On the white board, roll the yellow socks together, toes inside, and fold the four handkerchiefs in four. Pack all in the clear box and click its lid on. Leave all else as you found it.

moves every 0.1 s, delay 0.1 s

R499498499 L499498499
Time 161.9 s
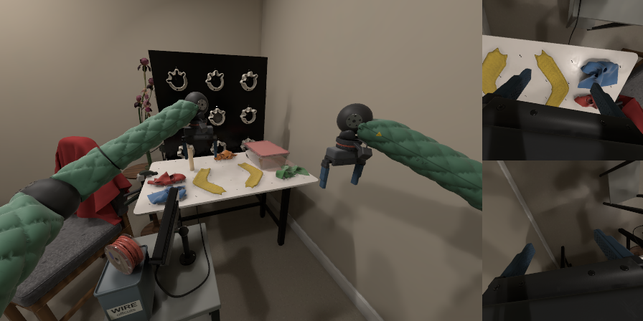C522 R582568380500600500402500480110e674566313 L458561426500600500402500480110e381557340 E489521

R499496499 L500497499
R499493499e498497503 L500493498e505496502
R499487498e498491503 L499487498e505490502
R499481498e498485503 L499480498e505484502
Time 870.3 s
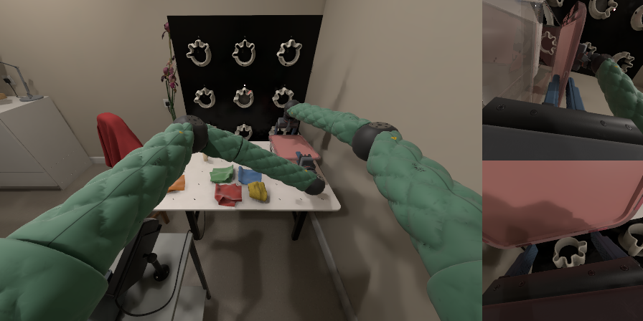C537 R568631505499593537400500498099e598559360 L570621432498504600500400504014e460558368 E502536

L499504498
L499501499500500500497
hold
L499498499
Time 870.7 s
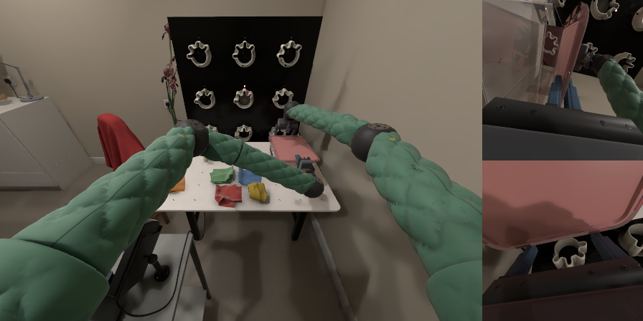C537 R568632505499593537400500498099e597560360 L570623432498505600500400505006e460560367 E502536

hold
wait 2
R499492501501500500497
R499487504501500500495 L499498499
R499481506
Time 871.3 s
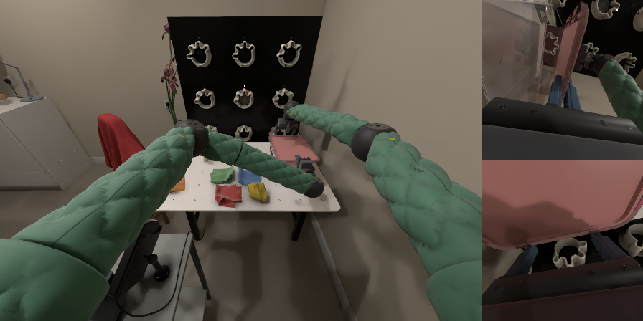C537 R568631505499593538400500498096e596559361 L570623432498504600500400504006e460560367 E502536

R499477505500500499494 L499498499501500500500
R501472501 L499497499502500500500
R502470496499500499494 L499495499504500500500
R507466493 L500493498505500500500
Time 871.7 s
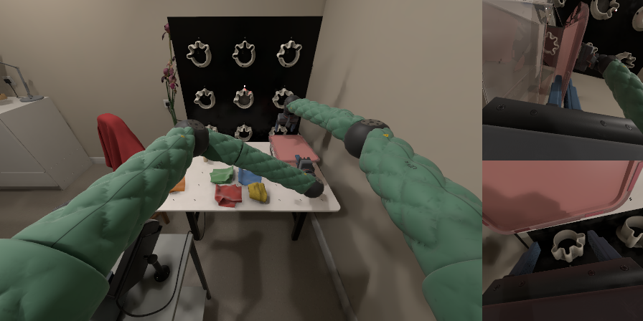C537 R569623508499593537400500498083e594555361 L570623432498503600500400503006e461560367 E502536

R506465491499500500494 L500491498505500500500
R507464491499500500500 L499491499504500500500
R507468491498500500493 L498491499504500500500
R504475493 L498493499504500500500
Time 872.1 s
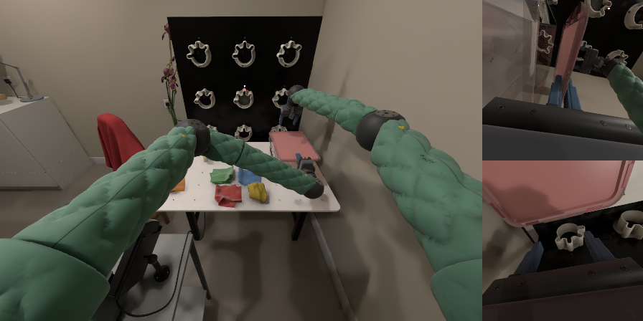C537 R572610506500593536400500498070e599548360 L570621432498497600500400497006e461559367 E502536

R503482494 L499494499504500500500
R501490496 L499496499503500500500
R501495497
hold
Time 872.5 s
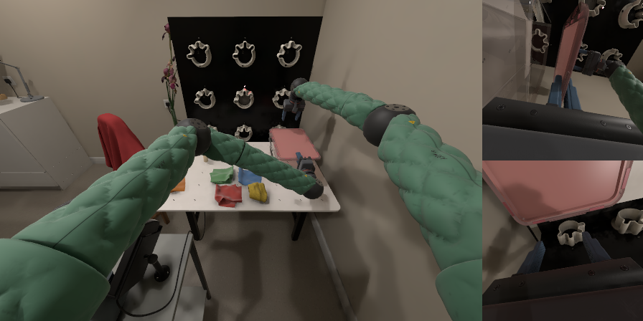C537 R573604504499594535400500498069e601546360 L570619432498493600501400493006e462559367 E502536

R499497497 L499498499501500499500
hold
hold
R499497497499500500500 L494496499
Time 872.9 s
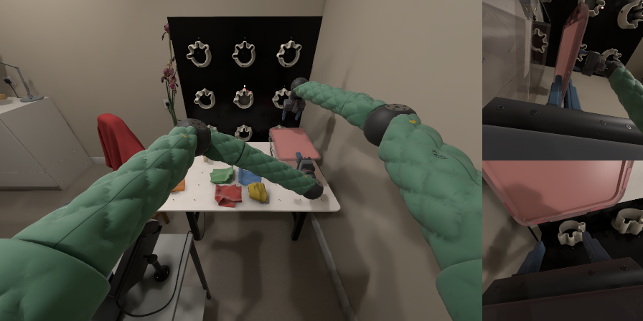C537 R574604504499594535400500498069e601546359 L570619432498492600500400492006e462559367 E502536

R499496496498500500497 L488495499
R498495494 L478493499501500500500e486496502
R498494492499500500500 L471491498e481494503
R499493491499500500500 L462489497501499500500e472492504
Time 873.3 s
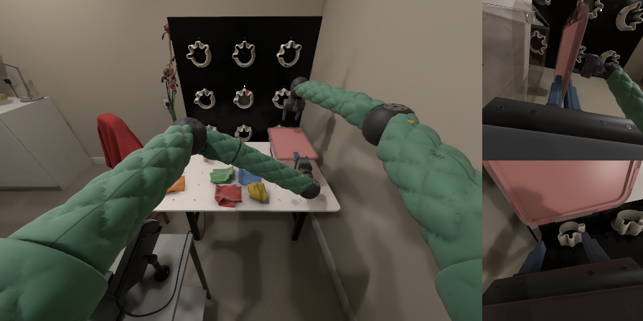C537 R573604503499594533400500498066e601545359 L564619432498492600500400492006e455557368 E502536

R498494490498500500497e484508505 L455489496e464493503
R497493490 L451486497
R497491489499500500500 L448482498
R498497486498500499500 L446487496501499500500
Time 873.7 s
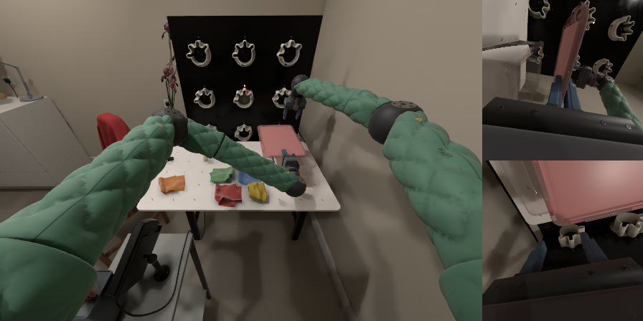C537 R573602500499595531400500498063e605544358 L546614431497492600500400492006e437551369 E502536

R499495487498500500496 L447485497502499500500e459485497
R498495488498500500500e490506504 L448485497e461482496
R499497487 L451484497e462485495
R496494487498500500500 L453483496501499500500e462488494
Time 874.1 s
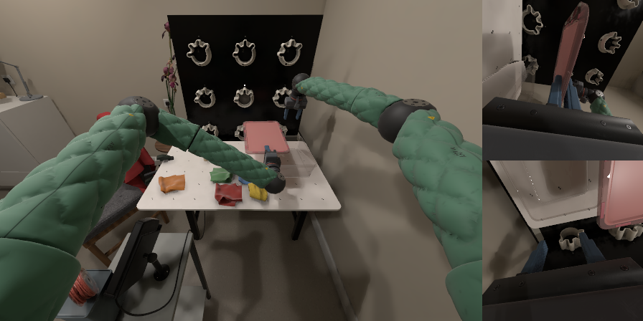C537 R573600496500596528400500498059e610541356 L525607430497491600500400491006e419541367 E502536

R495500484497501500497 L455488495e465493493
R493500484 L456487495501498500500e463493491
R492499484498500500500 L455483496e460494489
R490501482497500500500 L454484494e451508486
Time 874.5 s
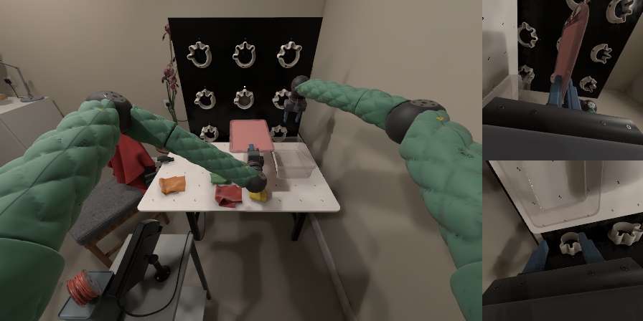C537 R571600490500597526400500499056e615541355 L508602428495490599500400490006e403537363 E502536

R487500480497500500497 L454482495501498500500e451508485
R485502479497500500500 L453484494e457502484
R485504478 L454482493e460493482
R483504478497500500500 L454482493501499500500
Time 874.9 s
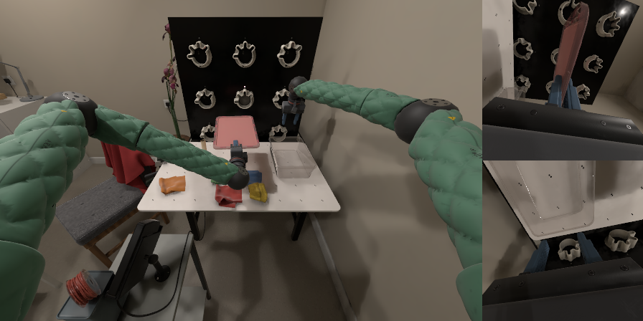C537 R567602483500598522400500499053e619540353 L489597426493490599501401490006e383536356 E502536

R482503477497500500497 L455483494501498500500e454509477
R481504477497500500500 L453482495e450512473
R481505477498501500500 L453484494e457503473
R480505477497501500500 L453481494501499500500e461494472
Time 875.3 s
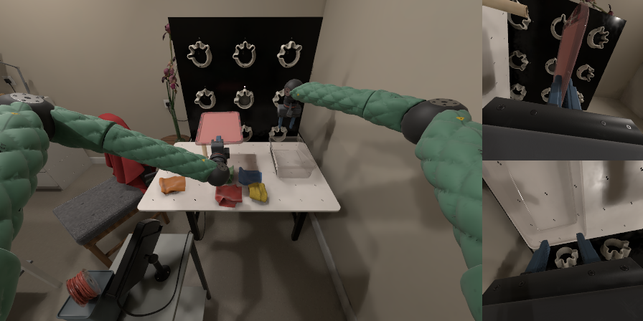C537 R560604474500598519400501499050e622540352 L470590424492490599501401490006e363536344 E502536

R480504477497500500497 L454481494501498500500e464493472
R480505477497500501500 L455483494501498500500
R480505478498500501500 L456482495501498500500e461511467
R481506479497500500500 L457483496
